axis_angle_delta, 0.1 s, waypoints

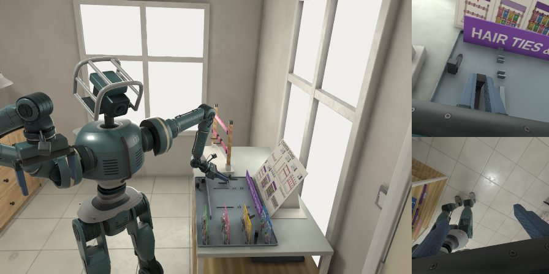R 333 -337 509, 1 0 -100, 0 -100 0, 110. L 137 638 45, 58 62 -53, 73 -68 0, 15. Base. Camera 1091 -533 933, -64 67 -38, 71 70 3

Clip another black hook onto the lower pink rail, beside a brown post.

right position: 0.0 0.0 0.0; rotation: 0.49 0.87 -0.10 0.4
left position: -2.9 1.6 4.9; gripper: 0.0
base: 0.0 0.0 0.0
